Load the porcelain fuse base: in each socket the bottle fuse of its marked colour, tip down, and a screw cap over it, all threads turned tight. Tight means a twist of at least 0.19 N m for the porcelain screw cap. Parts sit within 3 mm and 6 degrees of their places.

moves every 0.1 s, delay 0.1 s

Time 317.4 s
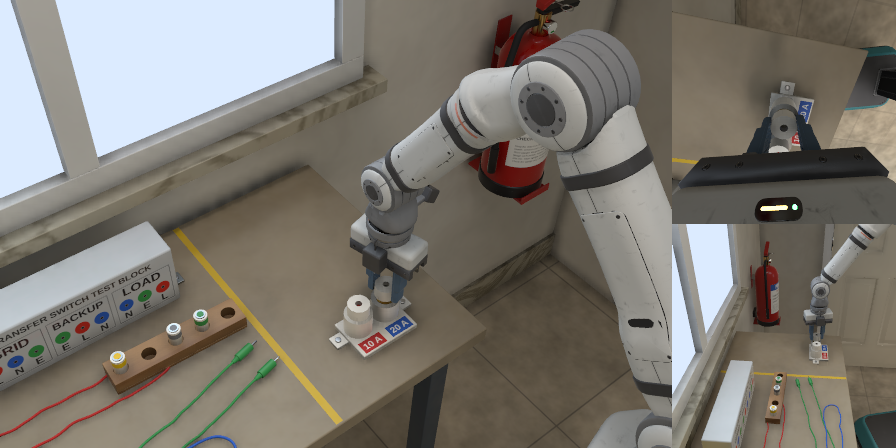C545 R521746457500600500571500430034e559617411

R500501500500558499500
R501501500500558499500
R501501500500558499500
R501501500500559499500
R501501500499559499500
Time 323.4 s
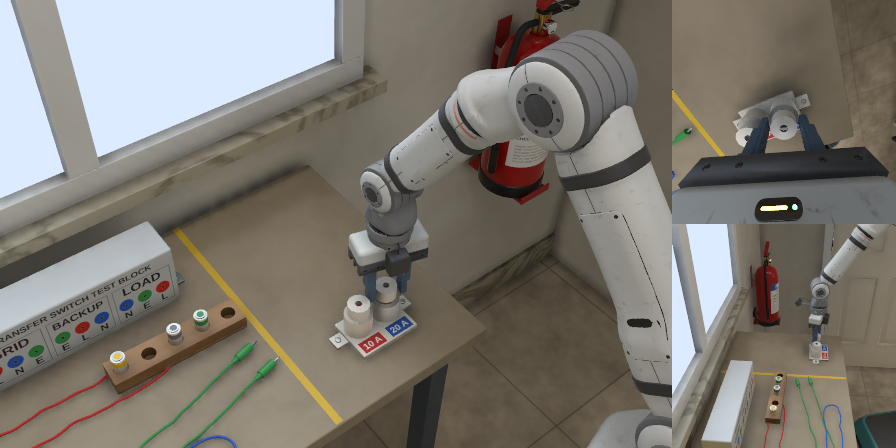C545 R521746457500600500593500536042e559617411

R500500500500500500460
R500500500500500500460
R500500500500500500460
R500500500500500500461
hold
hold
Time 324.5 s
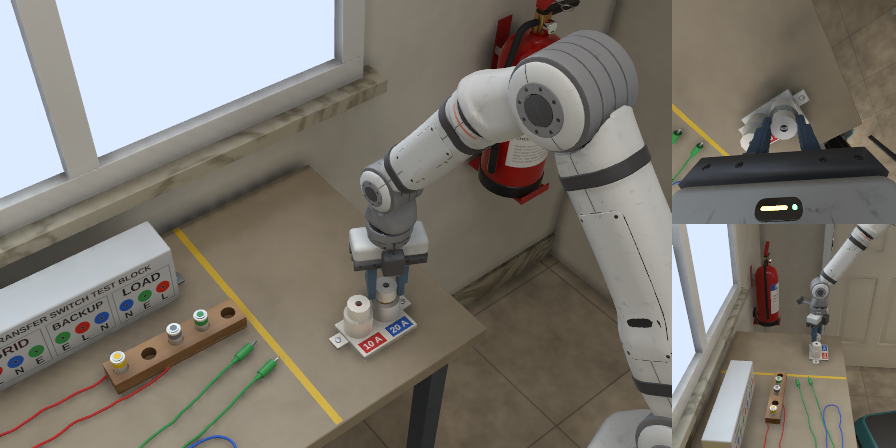C545 R521746457500600500600500506034e559617411

R500500500501557500500
R500500500500557500500
R500500500500557499500
R500500500501557499500
R500500500501558499500
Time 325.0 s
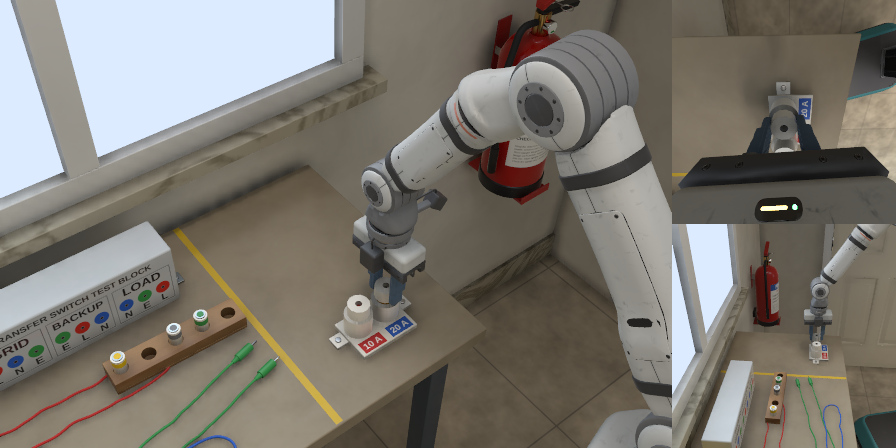C545 R521746457500600500558500418034e559617411

R500500500500558499500
R501500500500557499500
R501500500500557499500
R501500500500557498500
R501500500500557498500
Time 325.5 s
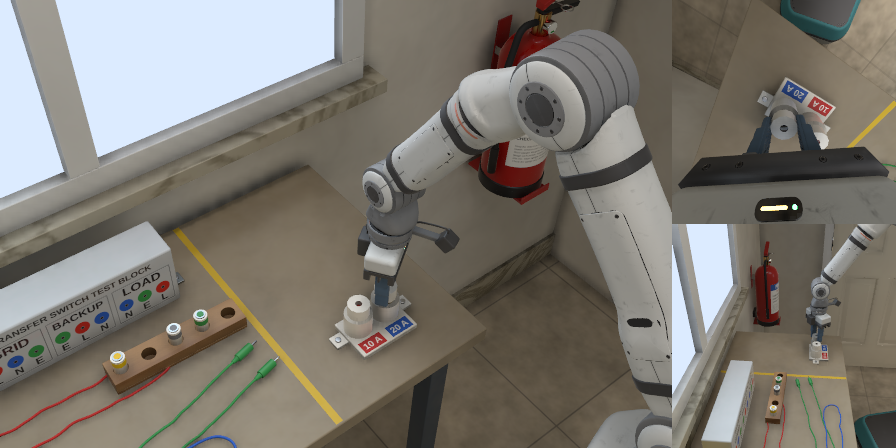C545 R521747457499600500460500409034e559617411

R501500500500558499500
R500500500500558499500
R500500500499557499500
R500500500499557499500
R500500500499558499500
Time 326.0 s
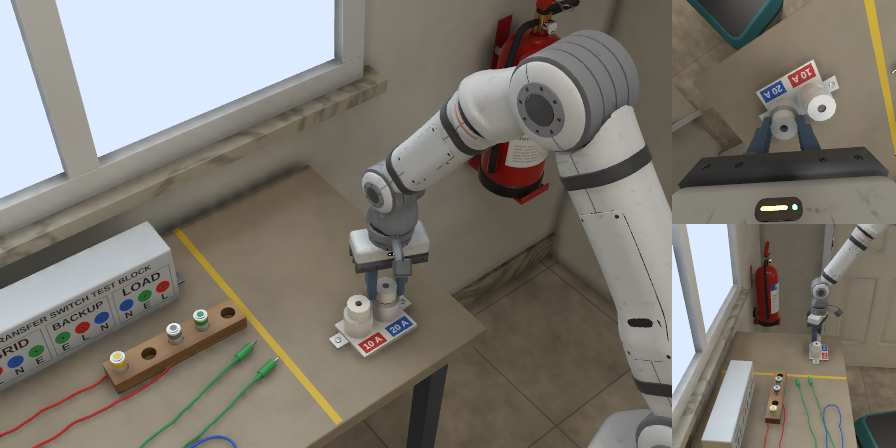C545 R521747457499600501401499487034e559617411

R500500500499558499500
R500500500499557499500
R500500500499557499500
R500500500499558499500
R500500500499558499500
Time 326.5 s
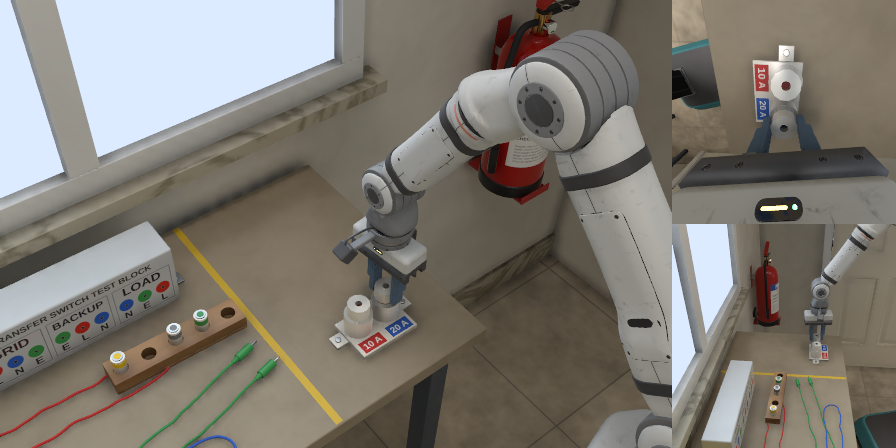C545 R521747457499600501438499578034e559617411

R500500500499557499500
R500500500499557499500
R500500500499558500500
R500500500499554500500
R500500500499534500500
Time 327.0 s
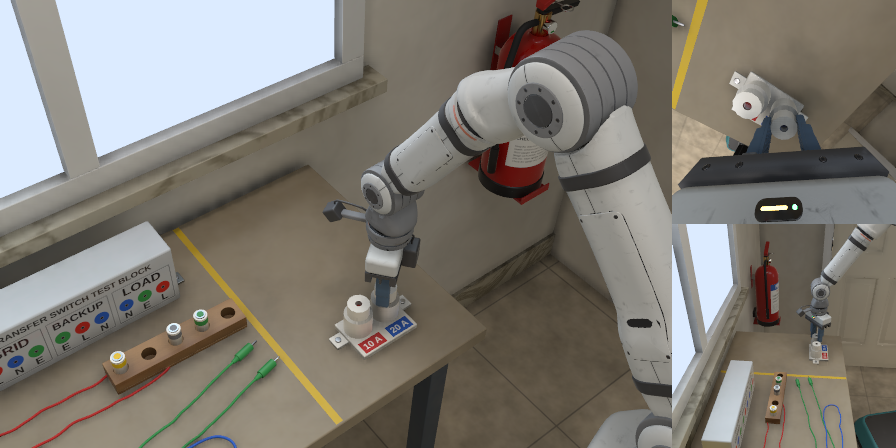C545 R521747457500600501535499594034e559617411

R500500500499514500500
hold
hold
R500500500499499500510
R500500500499499500508
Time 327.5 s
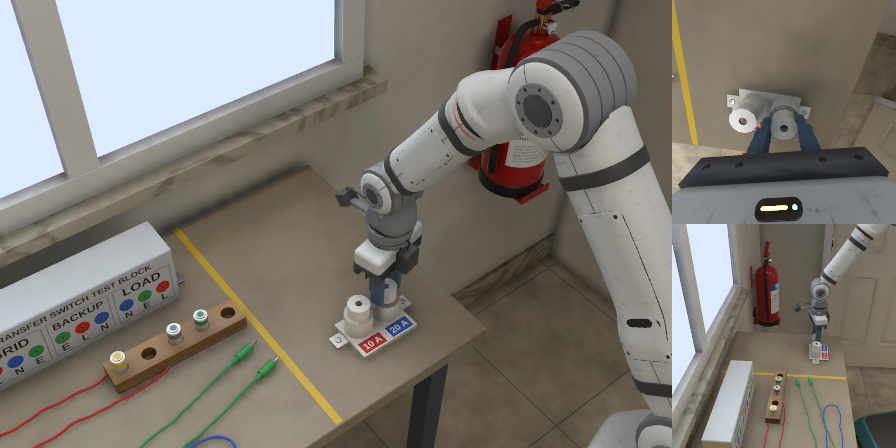C545 R521747457500600501562500578034e559617411

hold
hold
R500499499500497500500
R500499500500478500500
R500500500500456500500
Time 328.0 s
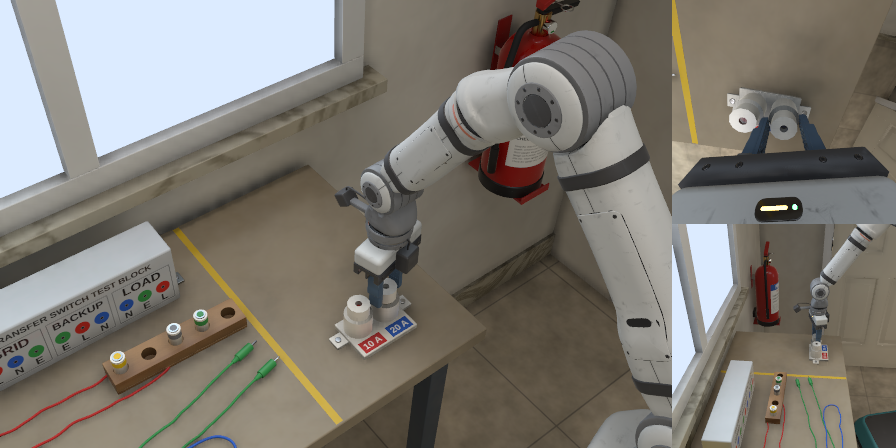C545 R521747457500600500561500580042e559618411

R501500500500445500500
R501500500500443501500
R500499500499443501500
R500500500499443500500
R500500500500442500500
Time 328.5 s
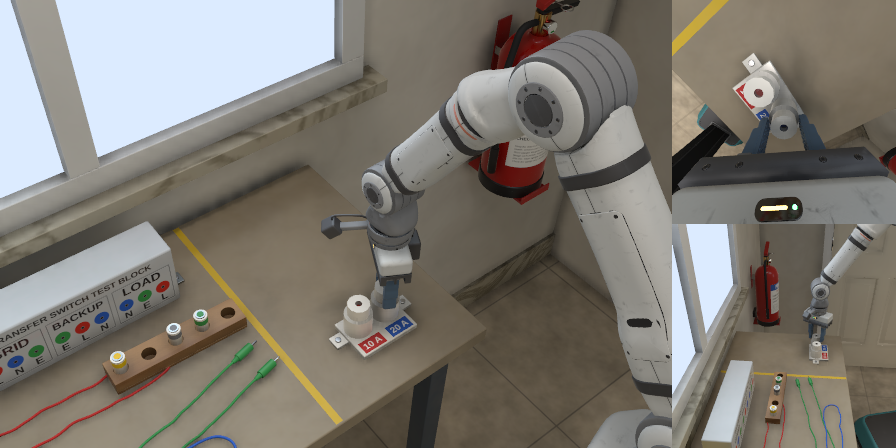C545 R521747457500600500475500597042e559617411

R500500499500442500500
R500499499500443500500
R500500500499443500500
R500500500499443501500
R500500500500443501500
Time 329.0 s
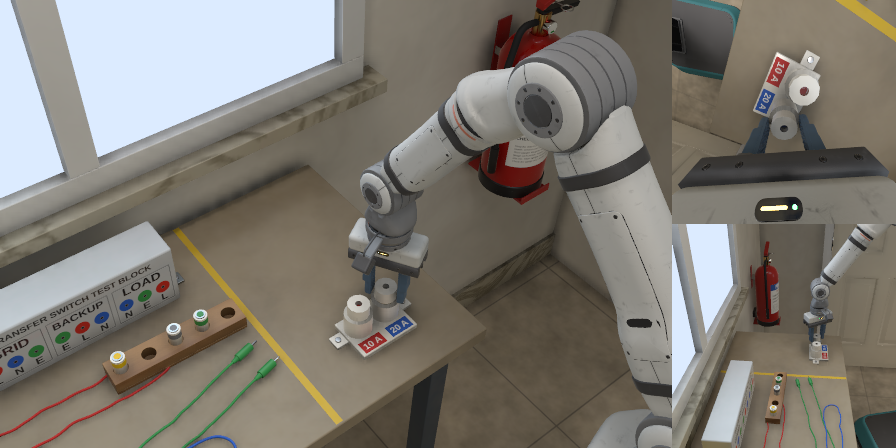C545 R521747457500600500404500528042e559617411

R500499500500443500500
R500500500500442500500
R500500500500442500500
R501500500500443500500
R500499500500443500500
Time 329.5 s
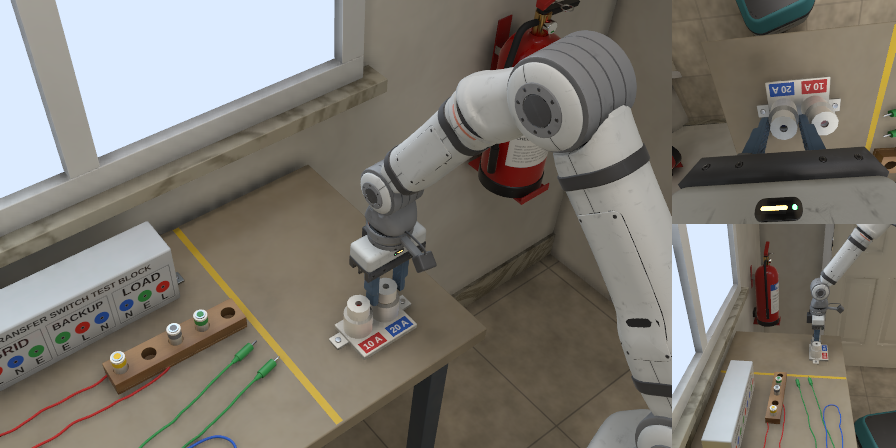C545 R521747457500600500426500432042e559617411

R500500500499443500500
R500500500499443500500
R500500500500443500500
R500500500500442501500
R500500500500442501500
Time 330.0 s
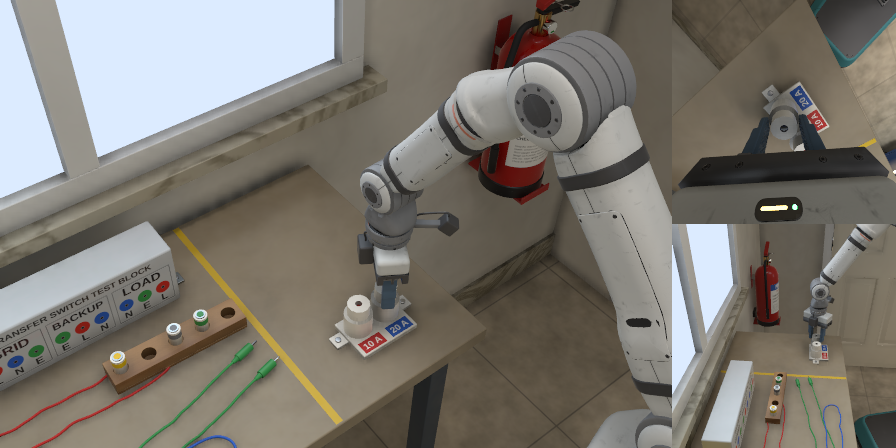C545 R521747457500600500519500402042e559618411

R501500500500443500500
R500499500500443500500
R500499500500443500500
R500500500500443500500
R500500500499443500500
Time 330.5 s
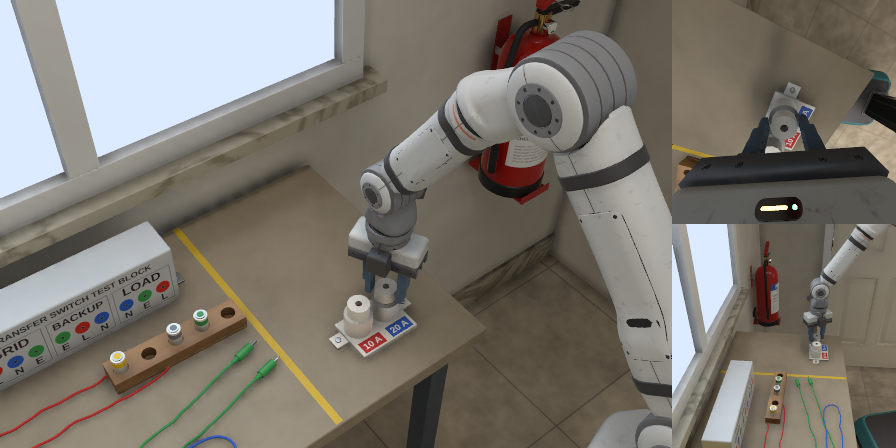C545 R521747457500600500594500466042e559617411

R500500500499446500500
R500500500500465501500
hold
R501499500500498500500
R501499500500500500460
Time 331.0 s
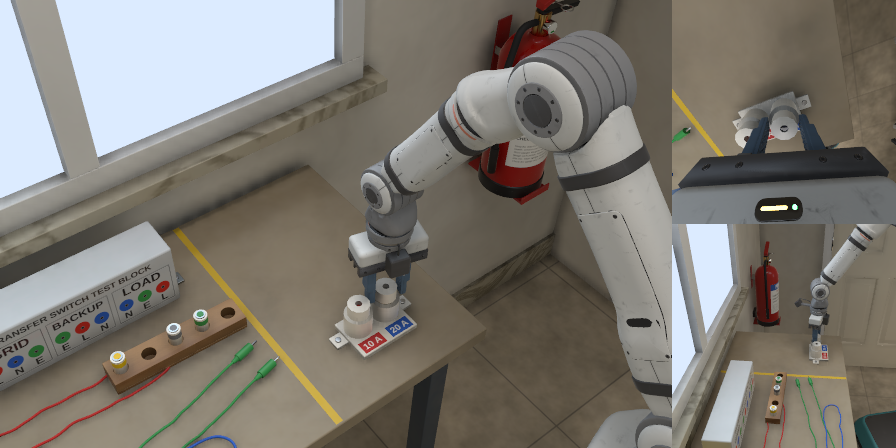C545 R521747457500600500593500537042e559617411

R500500500500500500460
R500500500500501500460
R500500500500500500465
R500500500500504500500
R500500500500523500500
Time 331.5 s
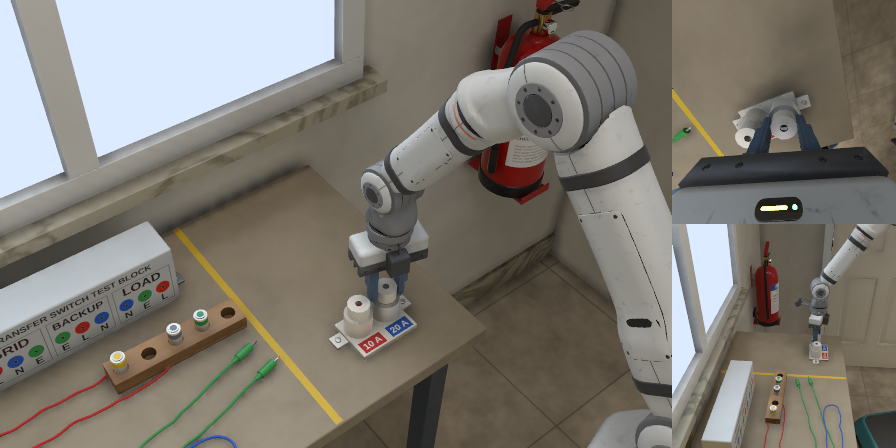C545 R521747457500600500593500537034e559617411

R500500500500544500500
R500500500500555499500
R500500500500557499500
R500500500500557499500
R500500500500557499500
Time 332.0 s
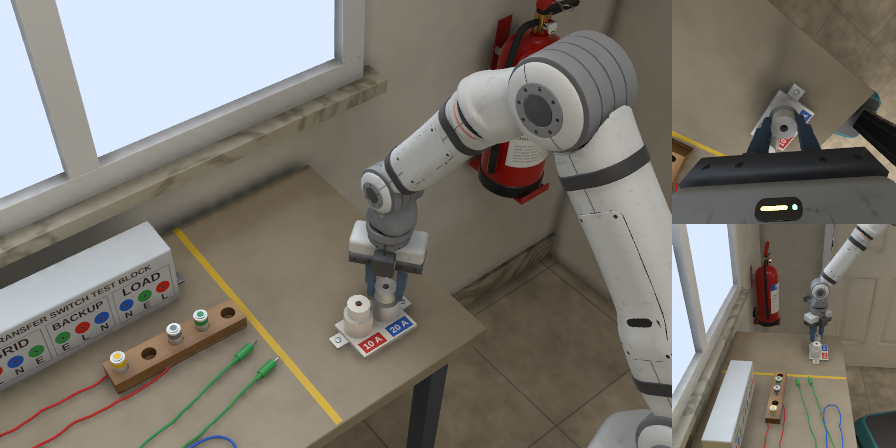C545 R521747457500600500594500466034e559617411

R500500500500557499500
R500500500500557499500
R500500500500558499500
R501500500500558499500
R501500500500557499500
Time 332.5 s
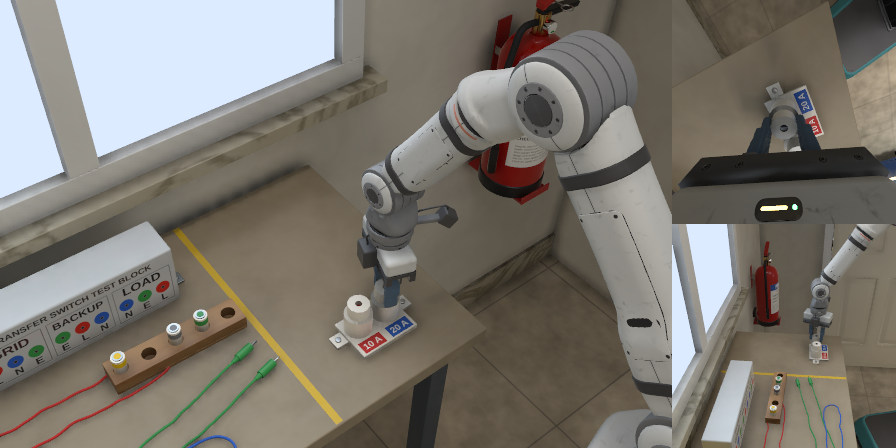C545 R521747457499600500520500402034e559617411

R501500500500557499500
R501500500499557499500
R500500500499558499500
R500500500499558499500
R500500500499557499500
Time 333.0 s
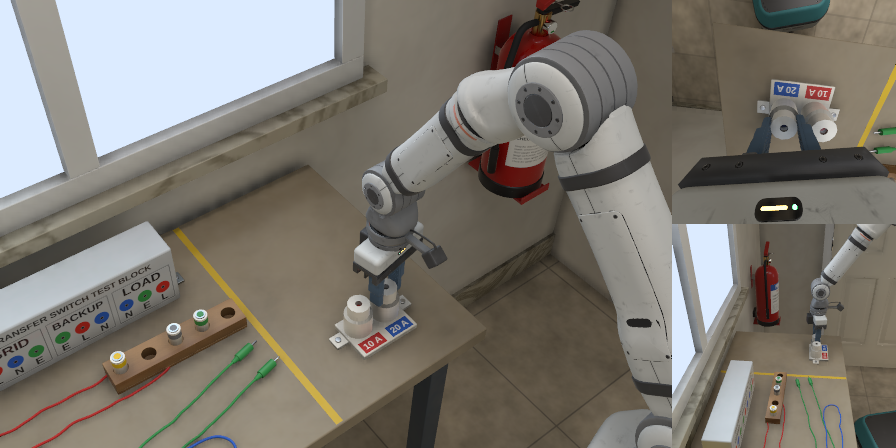C545 R521747457499600501426500432034e559617411

R500500500499557499500
R500500500499558499500
R500500500499558499500
R500500500499557499500
R500500500499557499500
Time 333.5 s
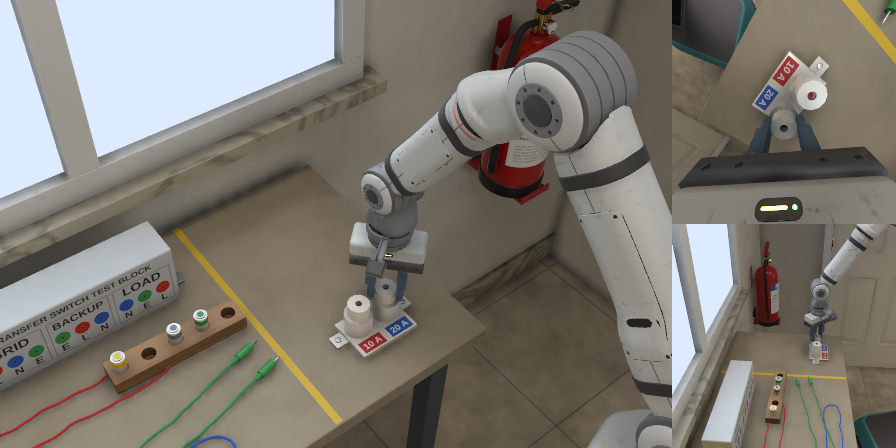C545 R521747457500600501404499528034e559618411

R500500500499557499500
R500500500499558499500
R500500500499558500500
R500500500499557500500
R500500500500557499500
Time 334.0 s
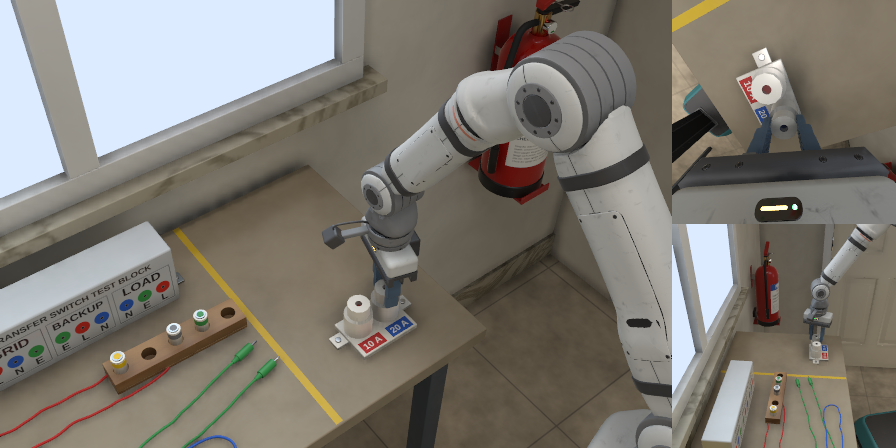C545 R521747457500600501475499597034e559618411

R500500500500557500500
R500500500500554500500
R500500500500535500500
hold
hold
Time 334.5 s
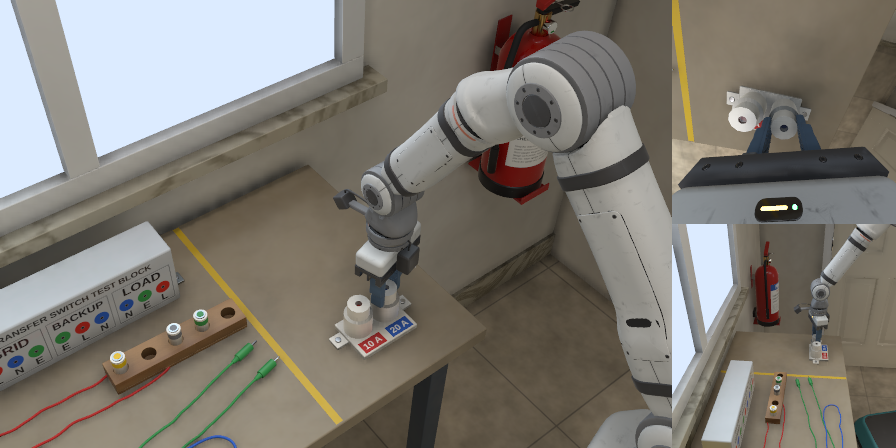C545 R521748457500600500560500580034e558618412

R500500500500500500500
hold
hold
R500500500499500500510
R500500500500500500508
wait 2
R500500500499497500500
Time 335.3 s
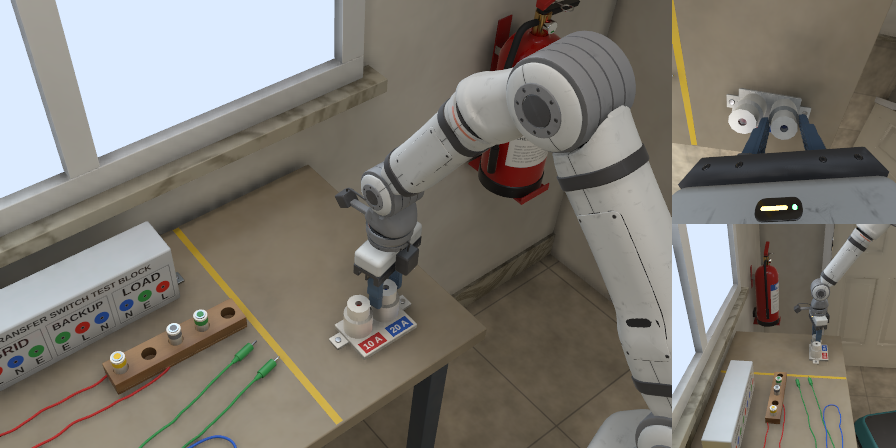C545 R521748457500600501562500579042e558618411

R501500500499481500500
R501500500500463500500
R500500499500453500500
R499499499500452500500
R500499500500452500500
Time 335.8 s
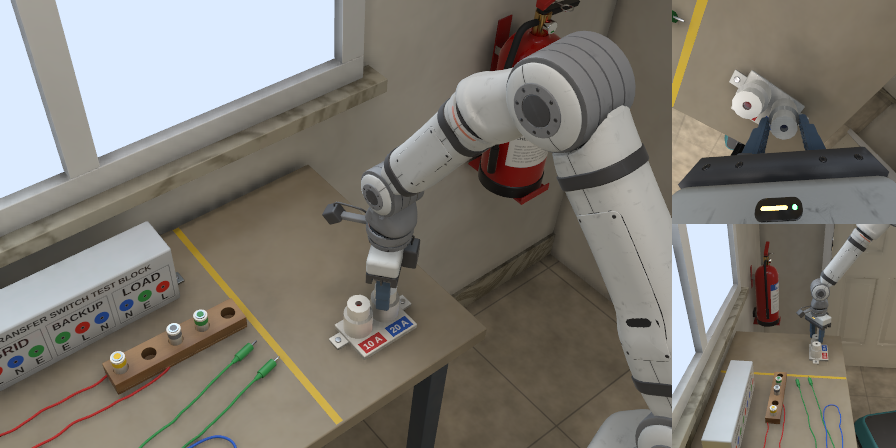C545 R521748457500600500514500599042e558618412

R501500500500451500500
R501500500499451500500
R500500500499451500500
R500500501500452501500
R500500500500452501500
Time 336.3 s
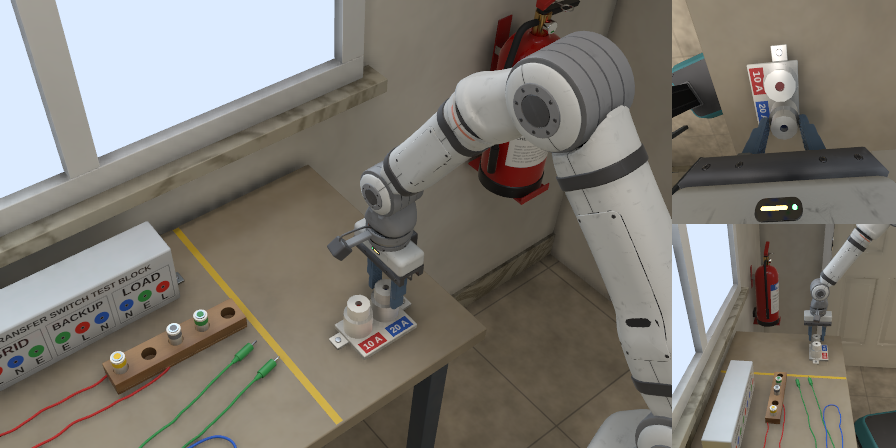C545 R521748457500600500433500574042e558618412

R500499500500452500500
R500499500500454500500
R500500500500470500500
hold
hold
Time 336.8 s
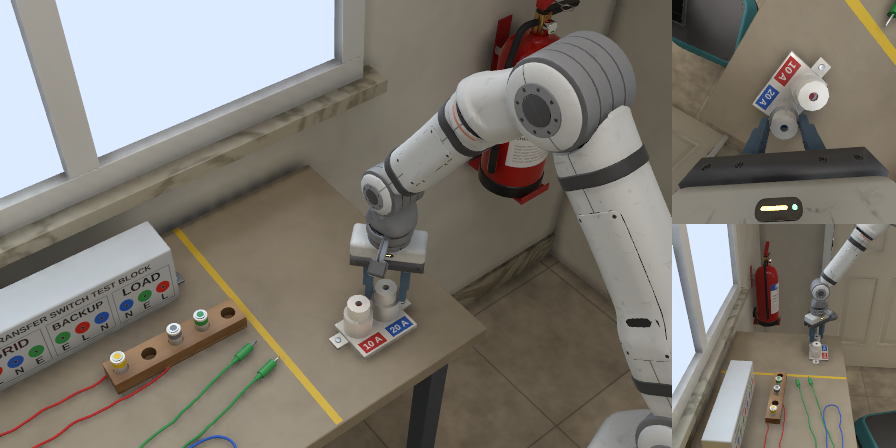C545 R521748457500600500401500514042e558618412

R500500500500500500460
R500500500500500500460
R500499500500500500460
R500499500500500500463
hold
hold
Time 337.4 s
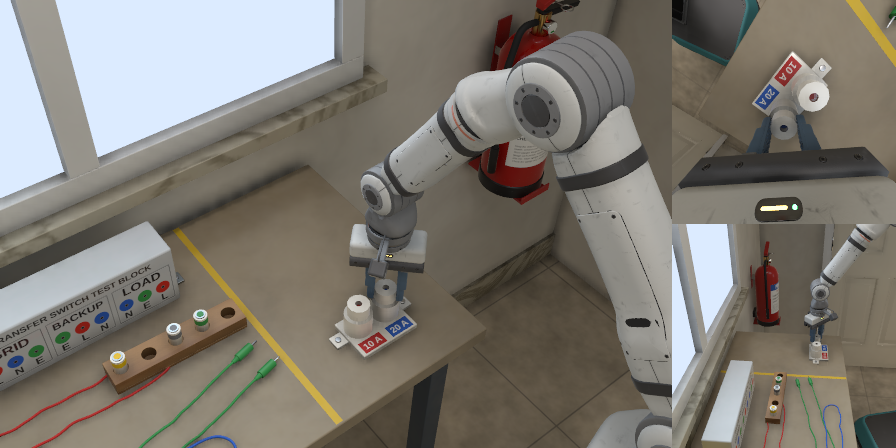C545 R521748457500600500401500514034e558618412

R500499499500504500500
R500499499500521500500
R500500500500540500500
R500500500500550500500
R500500500500552500500
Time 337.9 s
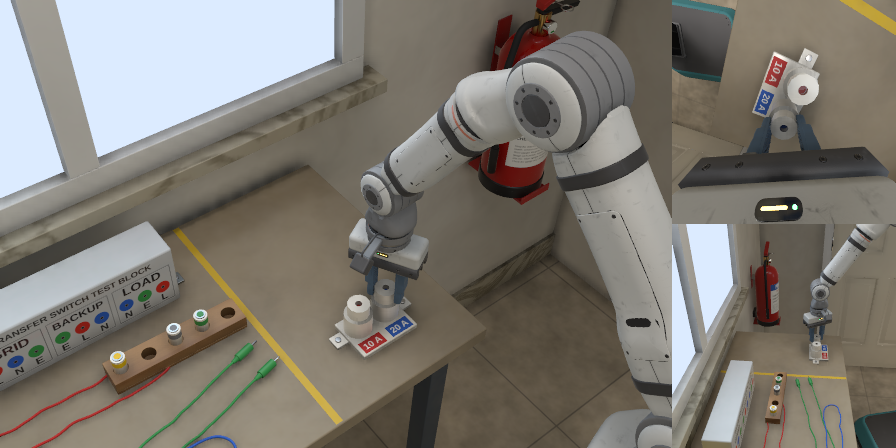C545 R521748457500600500413500550034e558618412

R500500500500552500500
R500500500500551500500
R500500500500544500500
R500500500500537499500
R500500500500534499500
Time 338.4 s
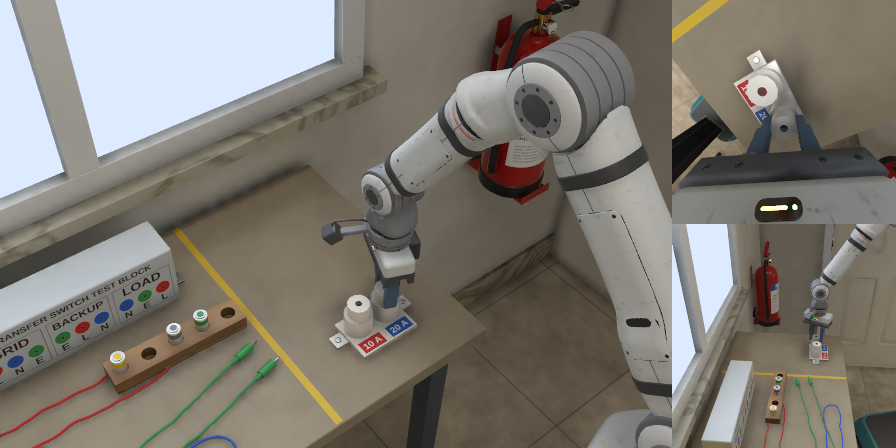C545 R521748457500600500480500598034e558618412

R500500500500534499500
R500499500500534499500
R500499500500535500500
R500500500500536500500
R500500500500534500500
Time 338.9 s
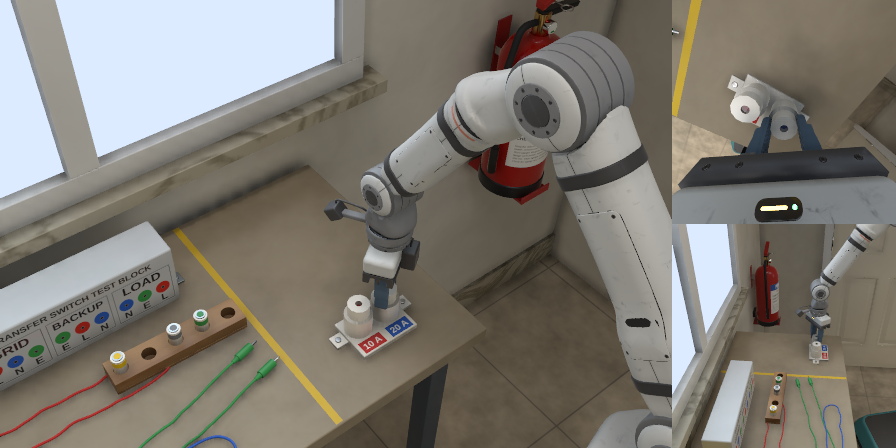C545 R521748457500600501537500593036e558618412

R500500500500522500500
R500500500500509500500
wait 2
R501500500500503500510
R501500500500503500508
hold
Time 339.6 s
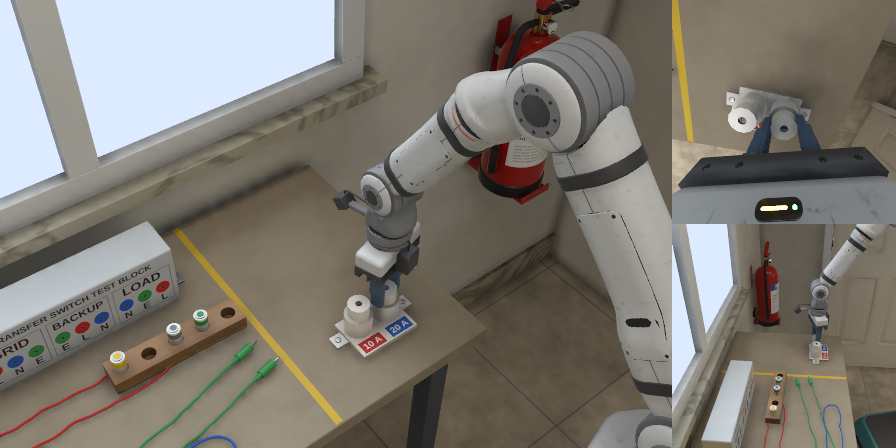C545 R521748457500600500558500582034e558618412

hold
R500498500
R500490500
R500480500
R501464499
